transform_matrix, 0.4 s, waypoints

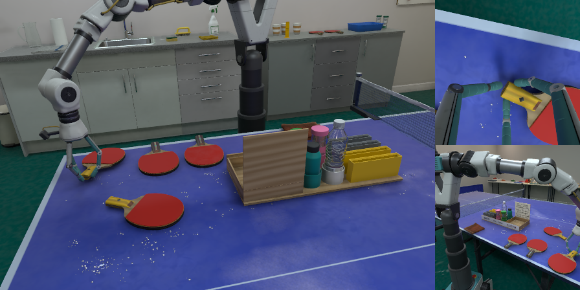R 175 -836 24, 0 0 -100, -78 62 0, 30, tips 0 -18 197, 21 9 199, -22 10 199. Base. Camera 1212 -918 576, -78 45 -44, 52 85 -4
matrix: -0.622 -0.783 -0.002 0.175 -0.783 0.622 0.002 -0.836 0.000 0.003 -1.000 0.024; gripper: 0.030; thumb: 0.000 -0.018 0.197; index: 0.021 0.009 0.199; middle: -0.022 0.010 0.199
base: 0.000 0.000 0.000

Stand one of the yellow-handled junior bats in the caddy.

matrix: -0.622 -0.783 -0.003 0.145 -0.783 0.622 0.002 -0.813 0.000 0.003 -1.000 0.189; gripper: 0.015; thumb: 0.000 -0.018 0.198; index: 0.013 0.007 0.197; middle: -0.014 0.008 0.197
